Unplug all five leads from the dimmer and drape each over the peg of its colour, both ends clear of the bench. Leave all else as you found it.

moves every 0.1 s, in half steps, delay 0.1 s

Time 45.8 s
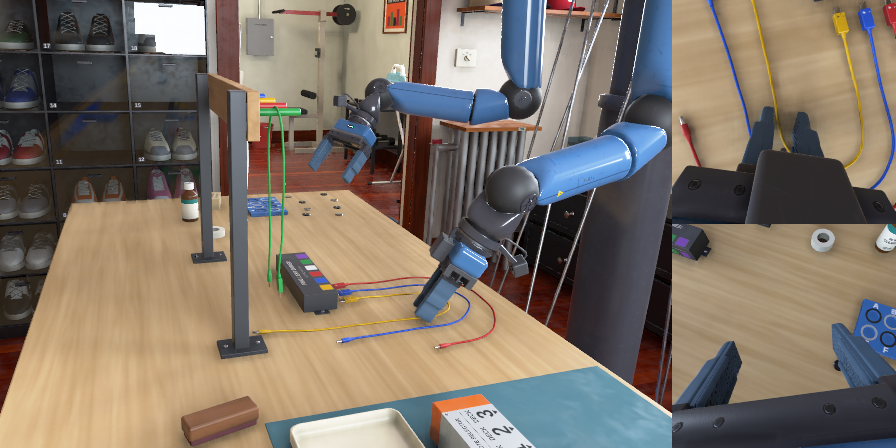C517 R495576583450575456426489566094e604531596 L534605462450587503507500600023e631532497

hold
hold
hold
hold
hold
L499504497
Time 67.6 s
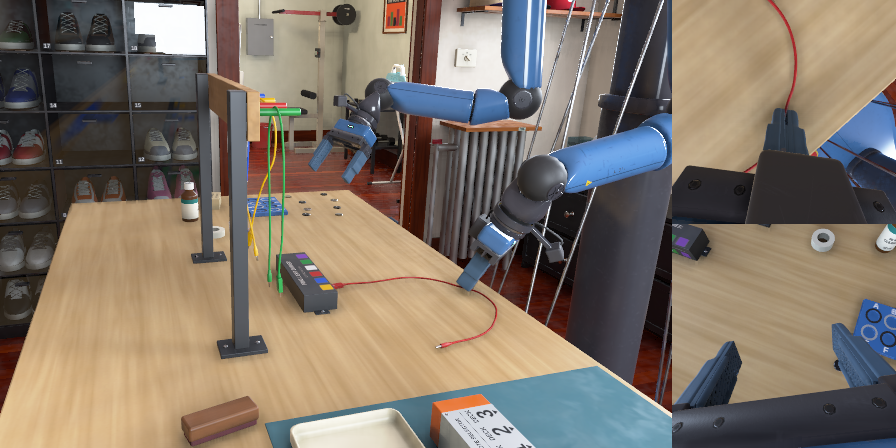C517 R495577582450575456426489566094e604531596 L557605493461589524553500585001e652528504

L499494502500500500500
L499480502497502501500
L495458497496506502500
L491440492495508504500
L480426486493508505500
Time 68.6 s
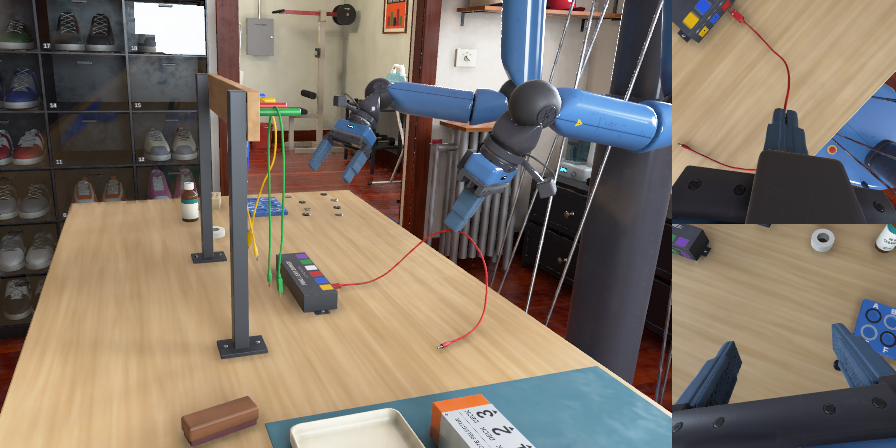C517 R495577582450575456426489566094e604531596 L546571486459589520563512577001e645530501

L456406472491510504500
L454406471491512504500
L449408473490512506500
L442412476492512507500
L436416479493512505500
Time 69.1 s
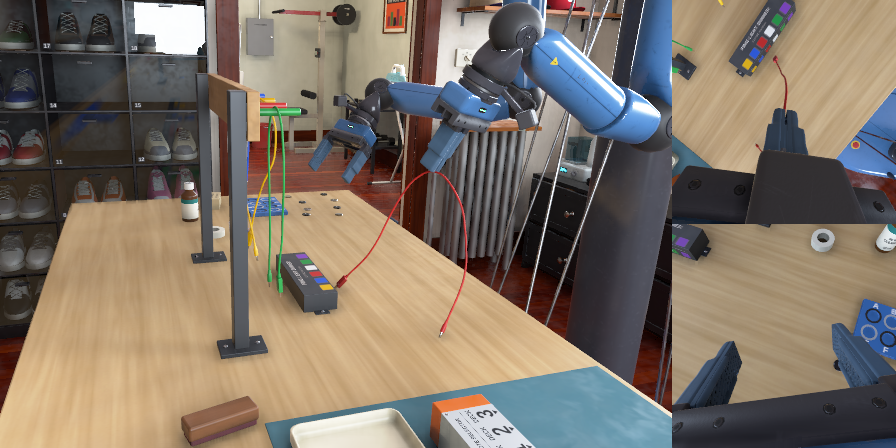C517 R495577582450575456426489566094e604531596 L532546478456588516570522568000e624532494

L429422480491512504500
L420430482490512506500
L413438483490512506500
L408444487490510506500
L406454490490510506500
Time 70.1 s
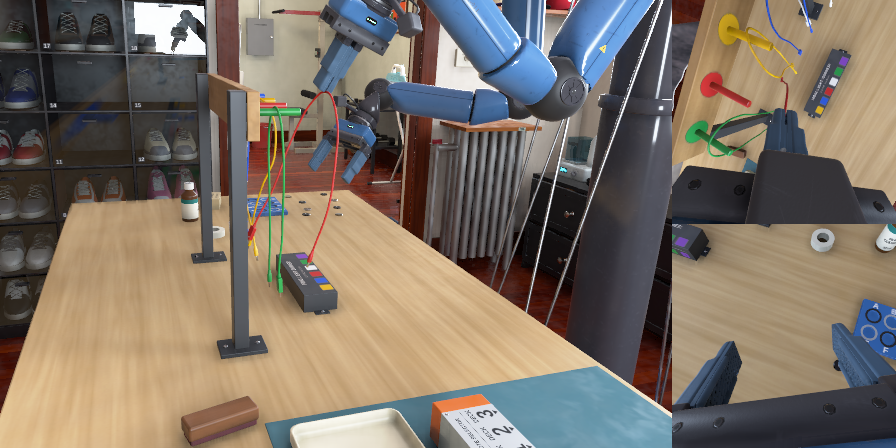C517 R495577582450575456426489566094e604531596 L490520473452587511579537549000e580518483

L491498499499500502500
hold
hold
hold
hold
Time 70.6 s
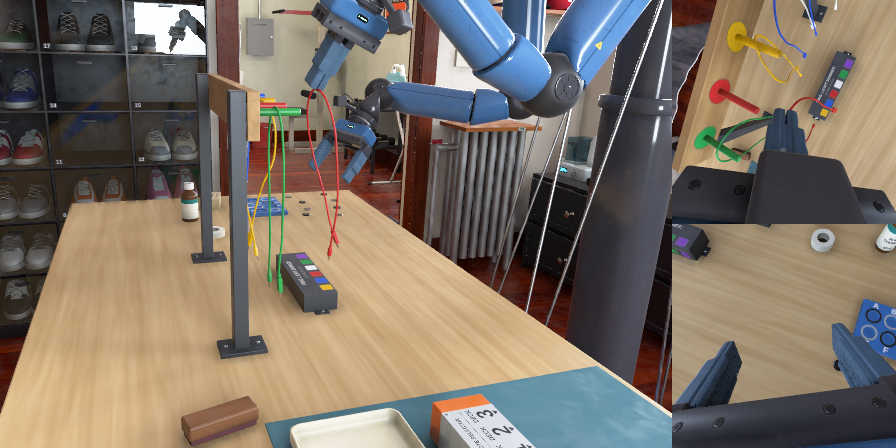C517 R495577582450575456426489566094e604531596 L489520473451587511578538549000e580518483

hold
hold
hold
hold
hold
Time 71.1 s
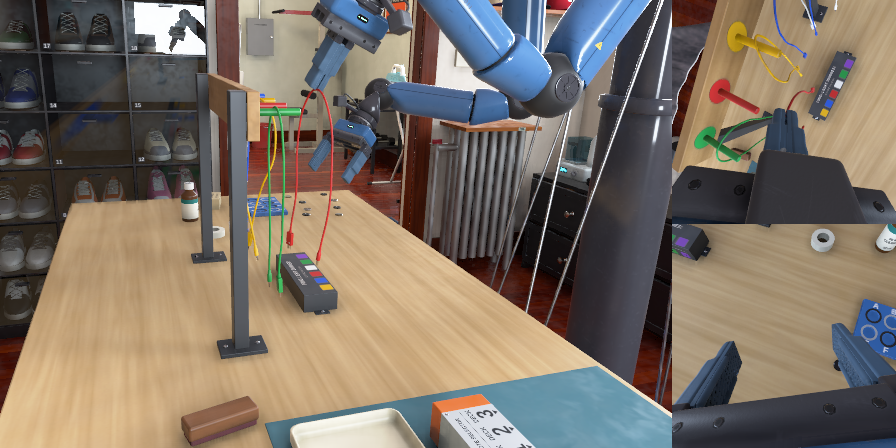C517 R495577582450575456426489566094e604531596 L489520473451587511578538549000e580518483

L487500495
L471502490
L458502485
L446504481
L445506480
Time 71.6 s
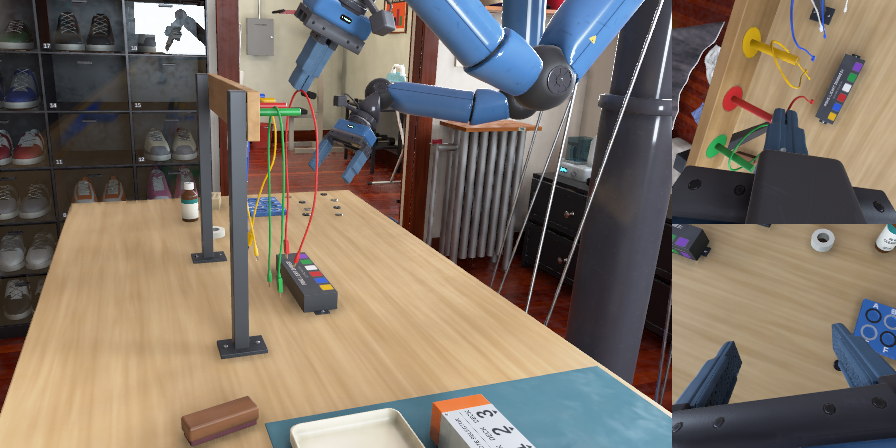C517 R495577582450575456426489566094e604531596 L480521470451587511578538549000e574513481

L448508482
L460506486
L474502490499500502516
L487500495
hold
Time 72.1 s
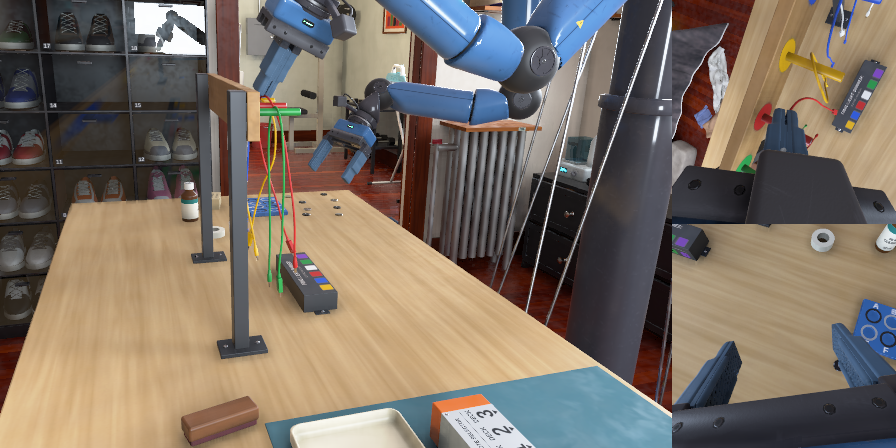C517 R495577582450575456426489566094e604531596 L470523466451586511578538549008e568508479

hold
hold
hold
hold
hold
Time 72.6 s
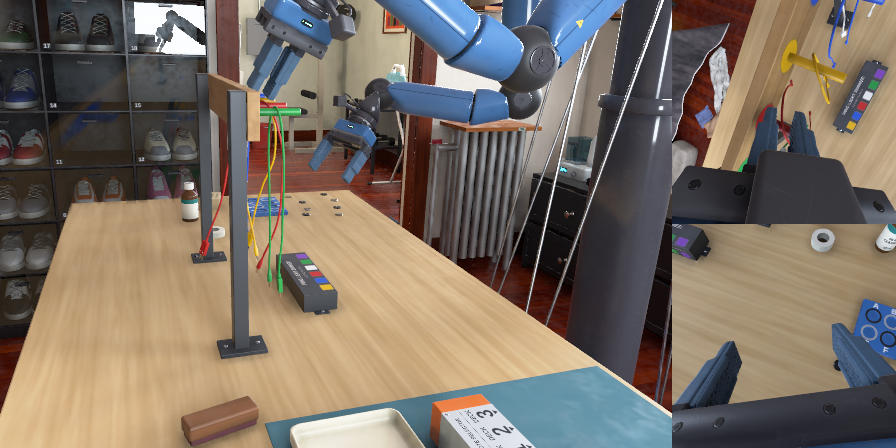C517 R495577582450575456426489566094e604531596 L470523467451586511578538549017e568508479

hold
hold
hold
L503484502
L510470503
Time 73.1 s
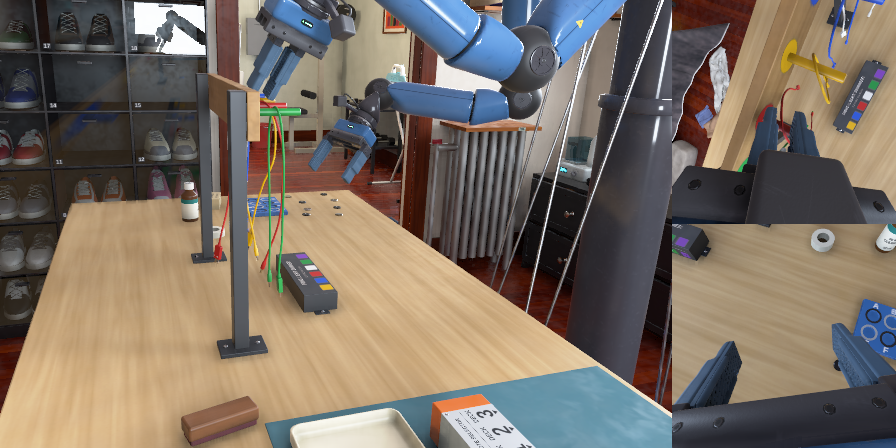C517 R495577582450575456426489566094e604531596 L471521467451586511578538549017e568508479

L531472511
L556482518
L579496527
L592510528500502500513
L592532520
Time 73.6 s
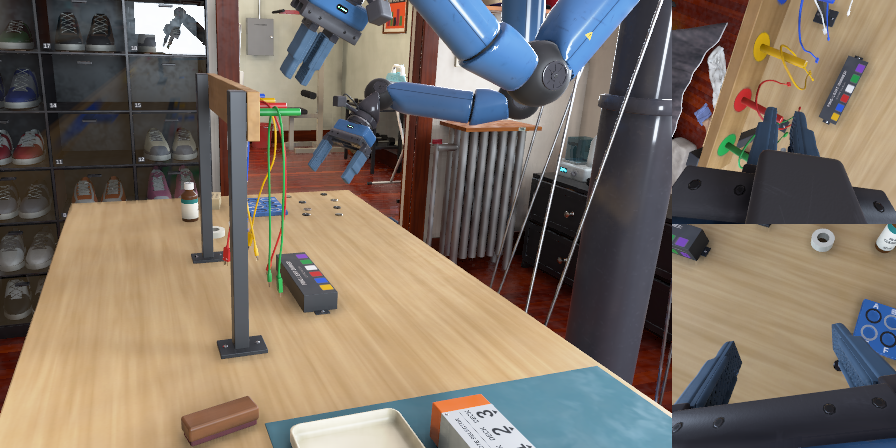C517 R495577582450575456426489566094e604531596 L487518472450586511578539549017e578516482

L588550511501500498528
L579566499
L571576492501500498534
L566580489
L563580487500500500521
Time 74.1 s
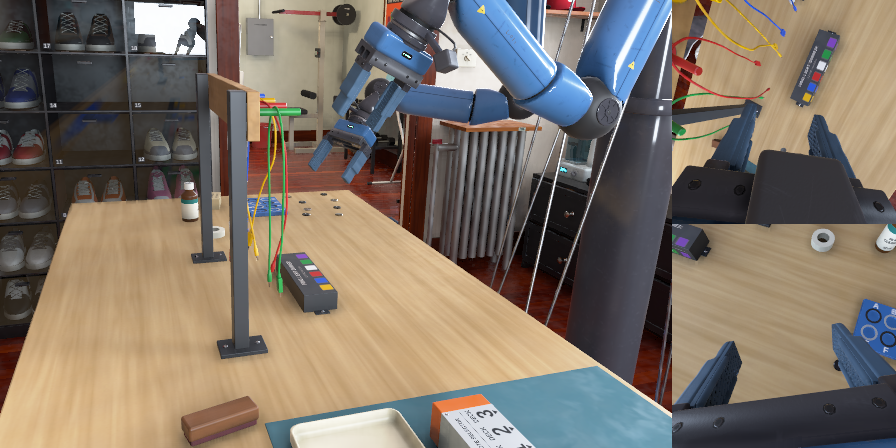C517 R495577582450575456426489566094e604531596 L509536471451587511579538549062e602528486

L563578487
L563576487500500500514
L554568490
L544558491500500500505
L533542491
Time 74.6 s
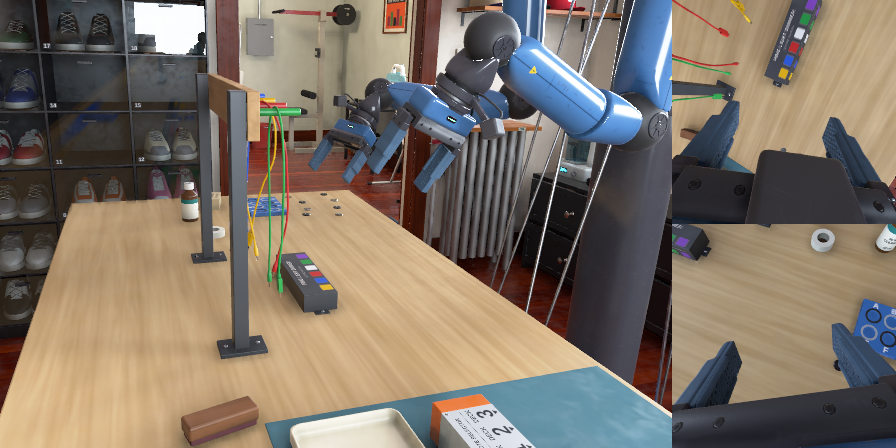C517 R495576582450575456426489566094e604531596 L524556468451586511578538549094e621532492

L522528494
L510514499
hold
L500498500
hold
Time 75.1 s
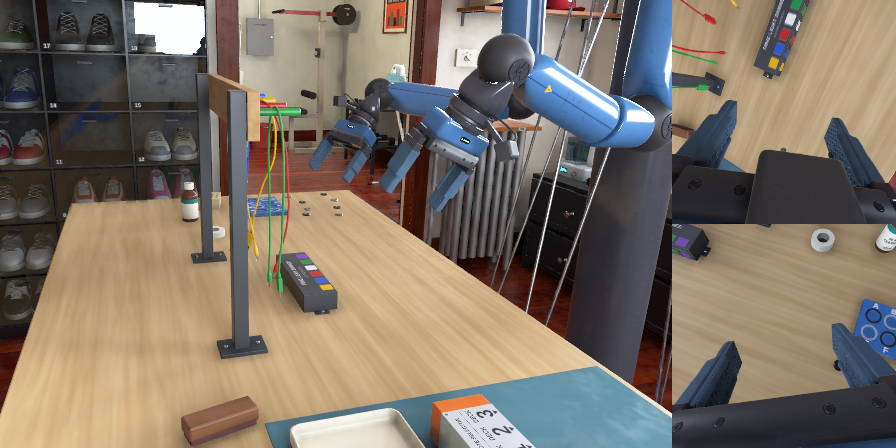C517 R495577582450575456426489566094e604531596 L527560467451586511578538549094e625532494

hold
hold
hold
hold
hold
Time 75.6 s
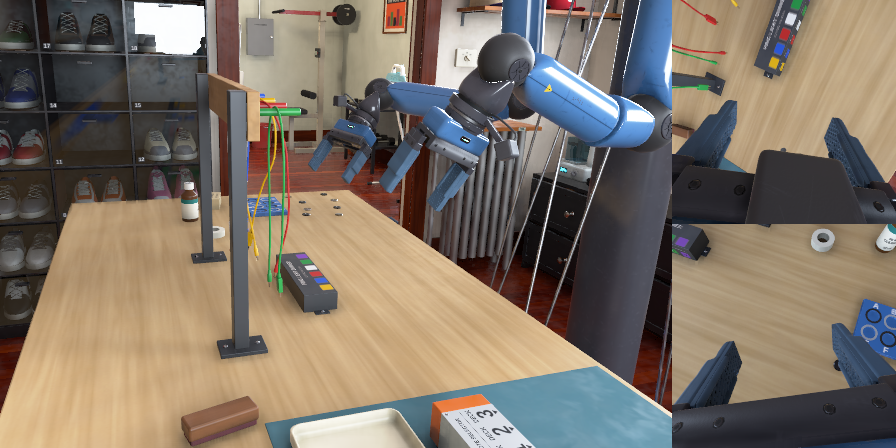C517 R495577582450575456426489566094e604531596 L527560467451586511578538549094e625532494

hold
hold
hold
hold
hold
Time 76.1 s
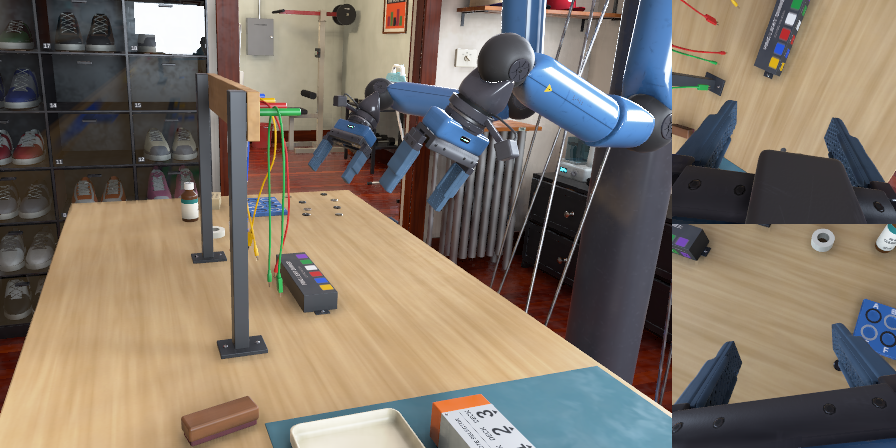C517 R495577582450575456426489566094e604531596 L527560467451586511578538549094e625532494

done
